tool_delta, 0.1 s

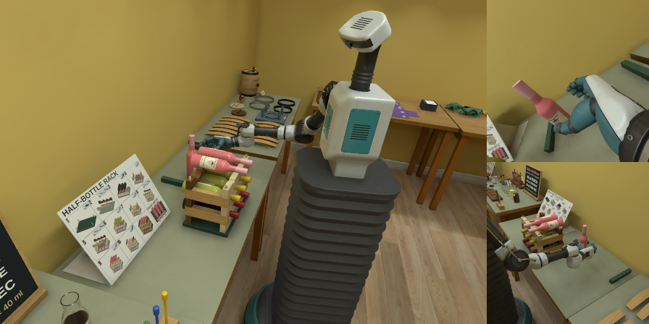R -135 754 1484, -67 29 -68, -72 -3 70, 77, tips 15 0 125, 22 93 125, 4 92 126, -12 93 122, -27 91 108. Base. Camera 902, 4 48 87, 100 -7 0

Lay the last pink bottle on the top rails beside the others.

R497501505495504505501t500500500i500500500m500500500r500500500l499503498 B500500500
